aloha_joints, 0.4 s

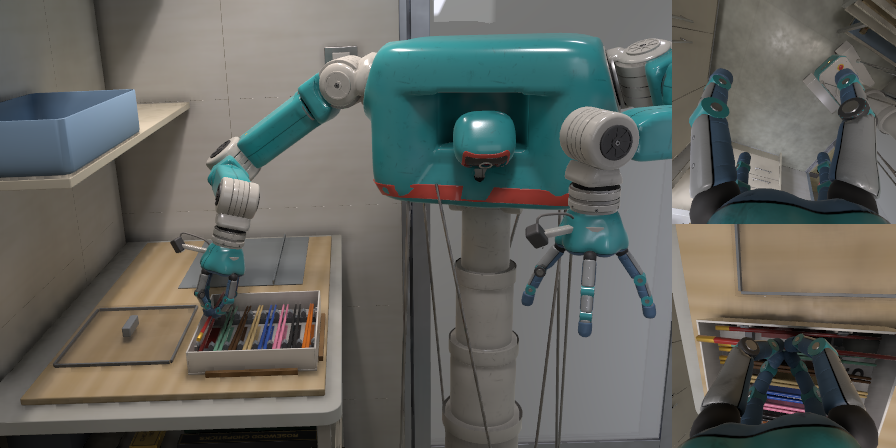R joints -1 58 -16 121 -144 88 58, 348 -443 859, 24 -20 -95, -87 38 -30, 4, tips 0 -9 122, 10 0 122, 0 9 122, -8 0 122. L joints 74 47 -66 89 -95 90 -34, 503 204 1011, 0 0 -100, 0 -100 0, 126, tips 0 73 123, 73 0 123, 0 -73 123, -73 0 123. Torso joints 521. Base. Camera 1394 208 1387, -89 -34 -29, -35 94 -4
[1.289, 0.826, -1.158, 1.557, -1.657, 1.578, -0.599, 1.00, 0.000, 0.073, 0.123, 0.073, 0.000, 0.123, 0.000, -0.073, 0.123, -0.073, 0.000, 0.123, -0.019, 1.004, -0.280, 2.111, -2.512, 1.534, 1.011, 0.03, 0.000, -0.009, 0.122, 0.010, 0.000, 0.122, 0.000, 0.009, 0.122, -0.008, 0.000, 0.122, 0.521, 0.000, 0.000, 0.000]

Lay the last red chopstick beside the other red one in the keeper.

[1.289, 0.826, -1.158, 1.557, -1.657, 1.578, -0.599, 1.00, 0.000, 0.073, 0.123, 0.073, 0.000, 0.123, 0.000, -0.073, 0.123, -0.073, 0.000, 0.123, -0.036, 0.973, -0.315, 2.054, -2.564, 1.461, 0.994, 0.00, 0.000, -0.003, 0.119, 0.000, 0.000, 0.117, 0.000, -0.001, 0.117, 0.000, 0.000, 0.117, 0.521, 0.000, 0.000, 0.000]
